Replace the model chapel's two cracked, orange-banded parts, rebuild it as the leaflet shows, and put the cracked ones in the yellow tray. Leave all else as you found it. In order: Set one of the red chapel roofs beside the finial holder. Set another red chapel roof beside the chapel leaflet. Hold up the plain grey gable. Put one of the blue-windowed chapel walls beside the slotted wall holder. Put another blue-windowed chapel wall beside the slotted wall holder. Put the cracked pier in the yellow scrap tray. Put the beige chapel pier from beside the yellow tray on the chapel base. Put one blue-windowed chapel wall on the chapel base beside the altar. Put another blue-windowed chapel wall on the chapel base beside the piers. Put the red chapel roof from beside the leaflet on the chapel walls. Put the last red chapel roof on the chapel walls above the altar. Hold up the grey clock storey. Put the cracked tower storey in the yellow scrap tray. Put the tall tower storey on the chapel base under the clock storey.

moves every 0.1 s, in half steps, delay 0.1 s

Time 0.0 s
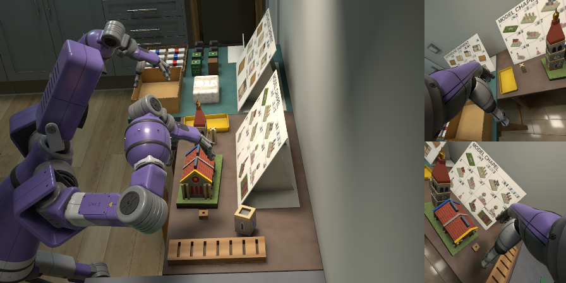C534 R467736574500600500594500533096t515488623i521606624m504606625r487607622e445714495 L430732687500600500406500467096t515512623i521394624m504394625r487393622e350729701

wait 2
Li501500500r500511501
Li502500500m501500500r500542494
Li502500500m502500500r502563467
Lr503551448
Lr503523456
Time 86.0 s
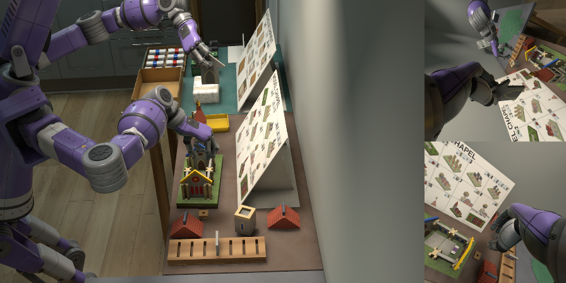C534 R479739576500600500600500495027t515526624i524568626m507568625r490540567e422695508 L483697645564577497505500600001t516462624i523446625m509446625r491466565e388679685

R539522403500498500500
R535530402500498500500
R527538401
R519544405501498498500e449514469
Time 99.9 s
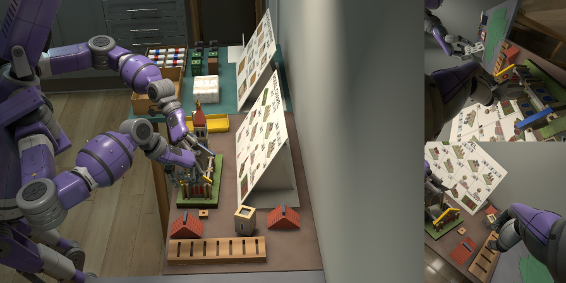C534 R465739550500600500599500517025t515527624i523567626m507567625r490540566e390703491 L470753606563577494508502600001t516462624i523446625m509446625r491466565e392701683

L498510499
L498522499498502499500
L498536499
L499538502e499522496
L500540500e500520494
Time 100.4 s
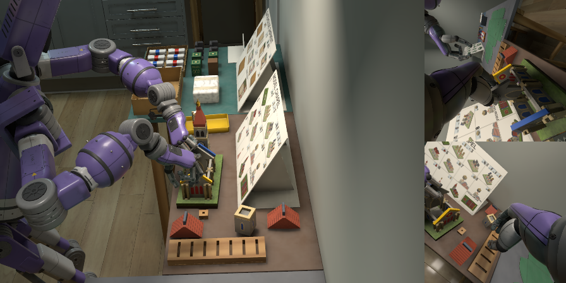C534 R465739550500600500599500517025t515527624i523567626m507567625r490540566e390703491 L470758606563577492509502600001t516462624i523446625m509446625r491466565e391705683

L500538500e500522494
L498532499
L498520499
L498512499
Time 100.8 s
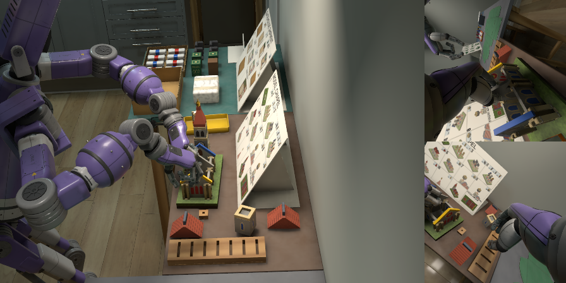C534 R465739550500600500599500517025t515527624i523567626m507567625r490540566e390703491 L470765606564577492509502600001t516462624i523446625m509446625r491466565e391709682

L500506500
hold
L500502500
hold
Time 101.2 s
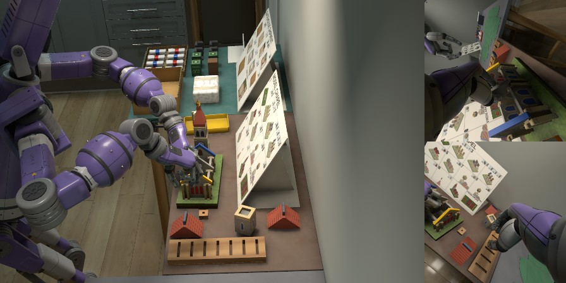C534 R465739550500600500599500517025t515527624i523567626m507567625r490540566e390703491 L470767606564577492509502600001t516462624i523446625m509446625r491466565e391710682

hold
R510502501500502500500 Lt501486495i498507497m498507497r500501501
R524504503 L502502501t501500500i500501500m500501500r500500501
R540506506499504502500 L502502501t500501500i500499500m500499500r500500499
R554508509500506500500 L500500500t500501500i500498500m500498500r500499499
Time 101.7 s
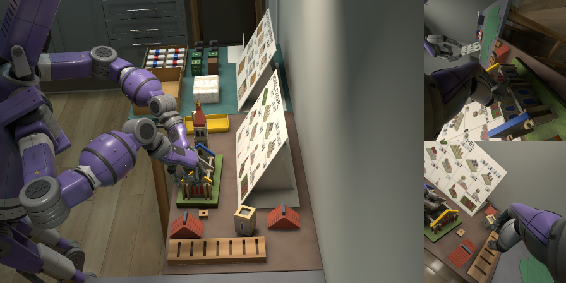C534 R468740551500600500599500516025t515527624i523567626m507567625r490540566e392702491 L470767606564577492509502600003t515464624i523445626m509446625r491466566e391710682

R570512511500506500500 L496498501t500501500i500498500m500498500
R582514513500506500500 L493492502t500502500i500497500m501497500
R596516513500508500500 L487482502t500508499i500491500m501491499r500498501
R602518515501508498500 L478472504t500510500i501489500m499489500r500496501
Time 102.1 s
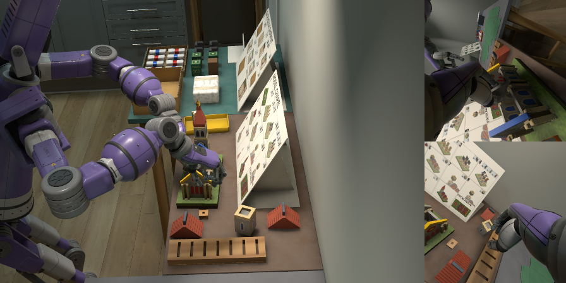C534 R485743553499600500599501510025t515527624i523567626m507567625r490540566e407698498 L469765606564577492509502600011t515467624i523441626m510441625r491465565e391708683

R608522517499508497500 L465458504t500508500i500491500r500496501
R608524517499508497500 L460450506499498502500m497496501r500497500e489434530
R606524516501508498500 L465458512496488507500
R606526516501508498500e570488570 L473472519492476512500m498499500r500499500e488444519
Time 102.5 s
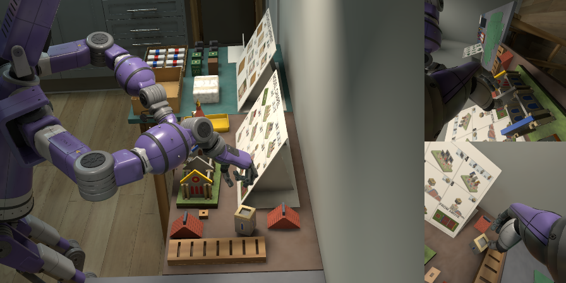C534 R507748557499600500600501505025t515527624i523567626m507567625r490540566e423696510 L461756608563578494506504600028t515475624i523432626m507432626r491461566e389695688

R606532516499508497500 L478480531489470515500e480468529
R604534516499508497500 L481480540489468515500e476488536
R590544514499508497500 L484480550489466515500
R578546512501508496500 L485480554489464515500
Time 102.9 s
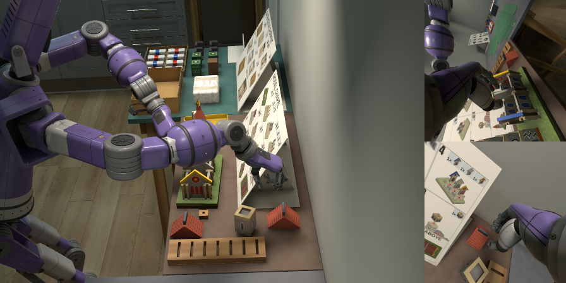C534 R526754560499600500600501500025t515527624i523567626m507567625r490540566e434695523 L457753615556583500486510599028t515475624i523432626m506431625r491460566e386691693

R553554506499508497500 L488482559489464515500
R529552503 L492482558491466516500
R511544499 L494482559491466516500
R503532499501502498500 L495484561489466515500
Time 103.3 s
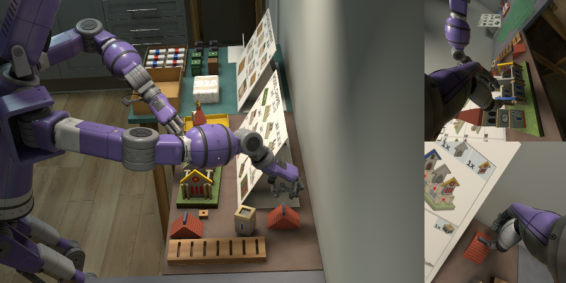C534 R535764561499600500600501496025t515527624i523567626m507567625r490540566e441700537 L455749627546589506460514591029t515475624i523432626m506431625r491460566e379692701

R500518500 L499484563489466515500
L505484564491466516500e477482520
L507484563491466516500
R501500498 L509484566489466515500
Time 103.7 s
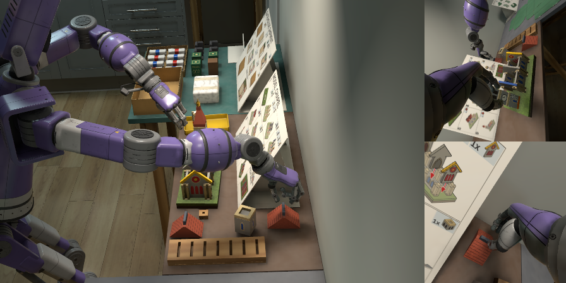C534 R535767561500600500600500495025t515527624i523567626m507567625r490540566e442702538 L454746640534594509438515577029t515475624i523432626m506431625r491460566e374691707

L511486564489466515500
L515484566491466514500
L518486564491466514500
L518486562489466515500
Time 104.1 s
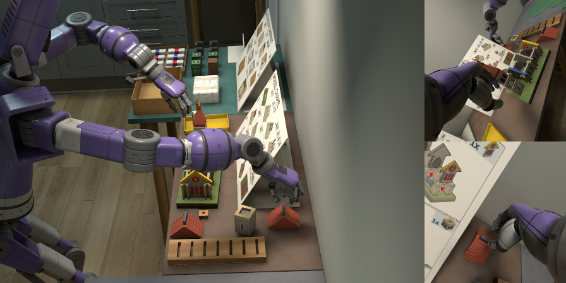C534 R535767561500600500600500495025t515527624i523567626m507567625r490540566e442702538 L457743655520598508418512556029t515475624i523432626m506431625r491460566e369689710

L519486558489466515500
L522486555491466514500
L521490546491468514500e507484492
L521492540492472512500e509488490
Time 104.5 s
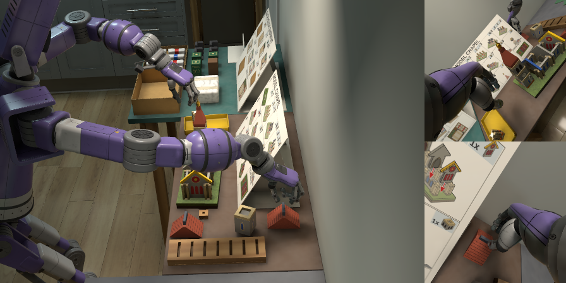C534 R535767561500600500600500495025t515527624i523567626m507567625r490540566e442702538 L460740666508600504406506534029t515475624i523432626m506431625r491460566e370687710

L517494533494476511500
L512496523495482509500
L508496513496486505500
L504498508497490503500
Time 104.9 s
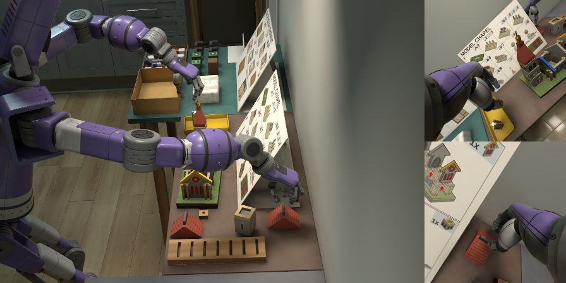C534 R535767561500600500600500495025t515527624i523567626m507567625r490540566e442702538 L463739671501600500402501521029t515475624i523432626m506431625r491460566e371686708

L501500504499494502500
hold
hold
hold
R500512500t500505500i501494500m500496500
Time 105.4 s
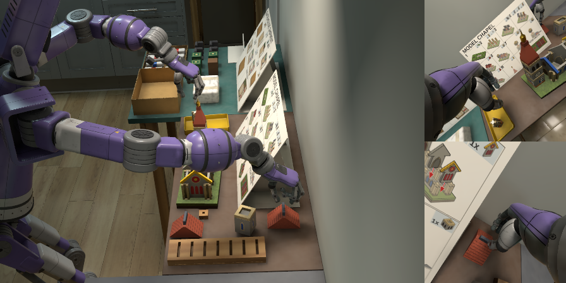C534 R535767561500600500600500495025t515527624i523567626m507567625r490540566e442702538 L463739672500600500402500518029t515475624i523432626m506431625r491460566e371686708

R499526502500498500500
R501534503i500494499m500496500
R500534500t500504500i500494499m500496500
R500528500t500504500i500495500m500496500
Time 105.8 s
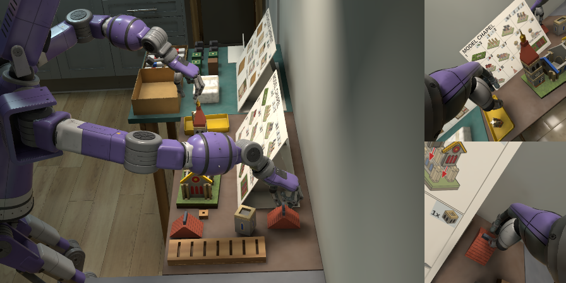C534 R535773561500600500600500496014t515532624i524560625m507562625r490540566e442705540 L463739672500600500402500518029t515475624i523432626m506431625r491460566e371686708

R500522500m500495500
R500512500t500499500i500496500m500495500
R500506500i500495500m500495500
Ri500495500m500495500
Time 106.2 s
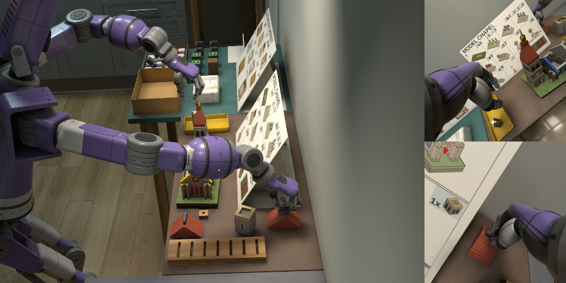C534 R535776561500600500600500496008t515533624i524555625m507557625r490540566e442707541 L463739672500600500402500518029t515475624i523432626m506431625r491460566e371686708

Ri500498500m500495500
Rt500505499i499497499m499499499
Rt501516495i497492497m499495497r500500498
Rt502526490i496488494m499491494r500500497
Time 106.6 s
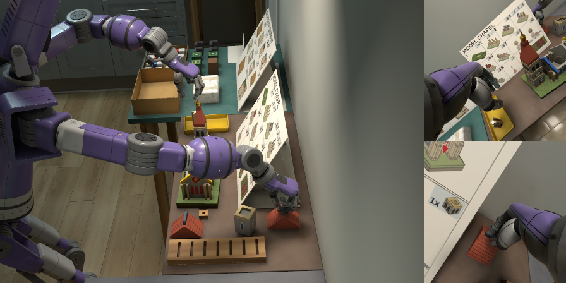C534 R535776561500600500600500496005t515533624i524553626m506553625r490540566e442707541 L463739672500600500402500518029t515475624i523432626m506431625r491460566e371686708

Rt503527489i496486494m499488494
Rm499489494r500496499
Ri498486494
hold
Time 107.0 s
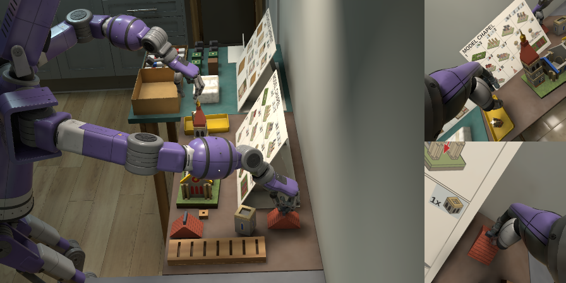C534 R535776562500600500600500496002t515535624i522552626m506553624r490537563e442707541 L463739672500600500402500518029t515475624i523432626m506431625r491460566e371686708

Rr500497502
hold
Rr500498502
hold
hold
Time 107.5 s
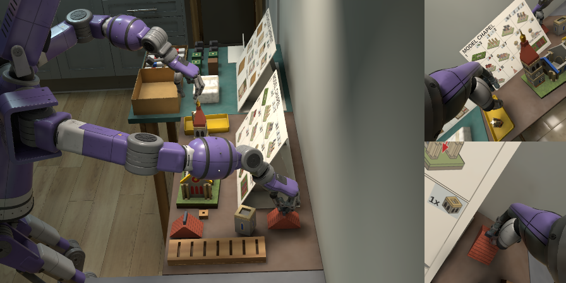C534 R535776561500600500600500496002t515535624i524552625m506553624r490534566e442707541 L463739672500600500402500518029t515475624i523432626m506431625r491460566e371686708

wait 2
R500486500
R500470500
R497450501
R491438503
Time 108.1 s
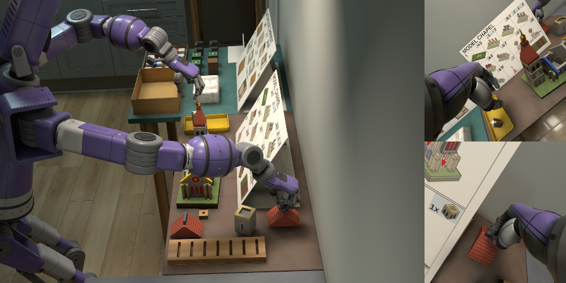C534 R535771562500600500600500496002t515535624i524552625m506553624r490534566e442704539 L463739672500600500402500518029t515475624i523432626m506431625r491460566e371686708

R479424506500502500500 L500500500
R467416511
R450414518
R433414525
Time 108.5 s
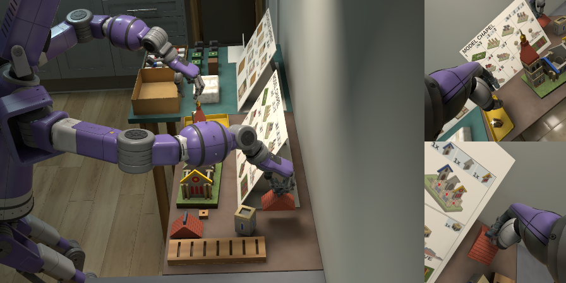C534 R530757563500600500600500495002t515535624i524552625m506553624r490534566e440698532 L463739672500600500402500518029t515475624i523432626m506431625r491460566e372686708

R423422530500502500500
R418428535
R412436540501502503500
R411442543e479480473
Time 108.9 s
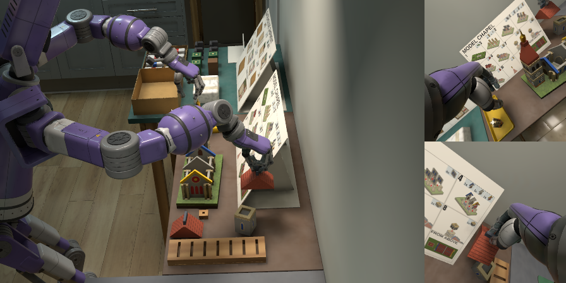C534 R512740571501600500600499494002t515535624i524552625m506553624r490534566e432692520 L463739672500600500402500518029t515475624i523432626m506431625r491460566e372686708

R410446545
R407448550499502502500
R407454555
R410458560
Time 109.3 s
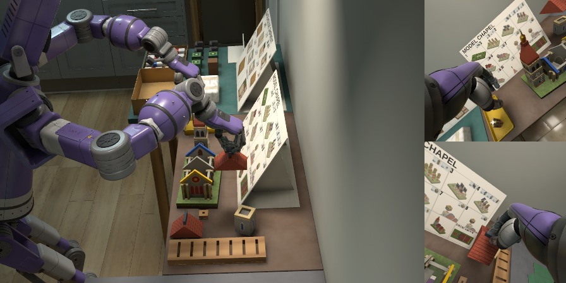C534 R493730580501600500600499492002t515535624i524552625m506553624r490534566e429689517 L463739672500600500402500518029t515475624i523432626m506431625r491460566e372686708

R413462565
R417466572499502502500
R422474580e529466553
R435482587e534464565
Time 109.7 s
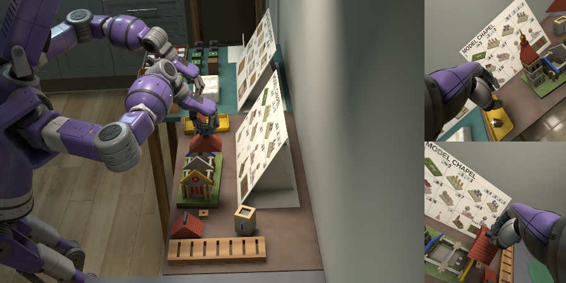C534 R478723592501600500600499491002t515535624i524552625m506553624r490534566e432686520 L463739672500600500402500518029t515475624i523432626m506431625r491460566e372686708

R454496586499502504500e535468574
R473512586
R496536568
R509554553
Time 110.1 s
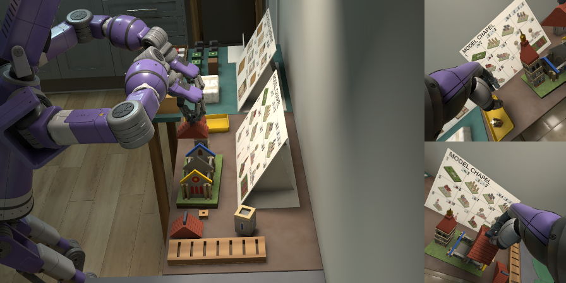C534 R470725611500600499600500490002t515535624i524552625m506553624r490534566e440680538 L463739672500600500402500518029t515475624i523432626m506431625r491460566e372686708

R511564531500502500500
R508560515
R503548505
R500532500
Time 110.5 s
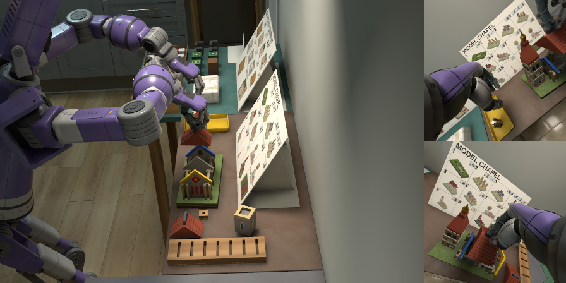C534 R472737615500600499599500489002t515535624i524552625m506553624r490534566e443685543 L463739672500600500402500518029t515475624i523432626m506431625r491460566e372686708

R498518499
hold
L500500500
R500498500
